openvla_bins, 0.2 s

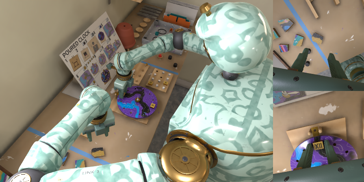R -66 12 1062, -8 66 75, 38 -68 63, 30. L -141 163 789, -10 65 75, 92 -24 32, 50. Base. Camera 867, 9 -66 -75

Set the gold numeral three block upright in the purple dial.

135 118 124 128 128 128 70 128 128 128 128 128 128 116 128 128 128
